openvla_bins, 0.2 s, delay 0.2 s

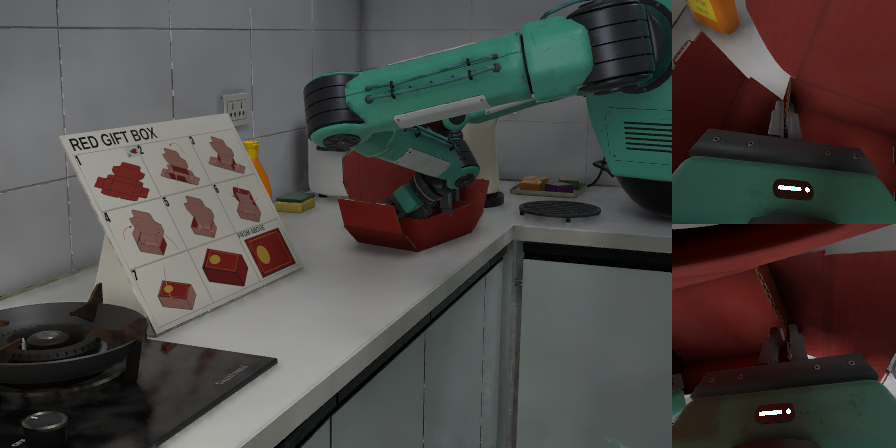R 238 -18 1946, 6 99 15, 60 -16 78, 16. L 74 6 1810, -70 56 45, 43 -18 89, 2. Base. Camera 400, 0 -98 -20

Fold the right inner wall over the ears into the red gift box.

127 114 127 133 126 136 38 128 128 128 128 128 128 0 128 128 128
